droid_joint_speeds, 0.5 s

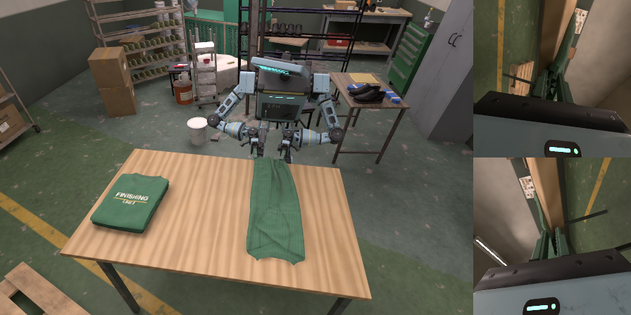R joints 62 44 -69 125 -34 -65 -8, 528 -143 4, 97 15 -19, -19 -2 -98, 16. L joints 84 26 -95 117 -29 -82 1, 529 23 7, 96 -19 -18, 18 -3 98, 19. Torso joints 338. Base. Camera 1749 -118 1045, -75 -9 -65, -13 99 1

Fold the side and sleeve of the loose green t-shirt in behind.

[0.00, 0.00, 0.00, 0.00, 0.00, 0.00, 0.00, 0.91, 0.00, 0.00, 0.00, 0.00, 0.00, 0.00, 0.00, 0.88, 0.000, 0.000, 0.000, 0.000]
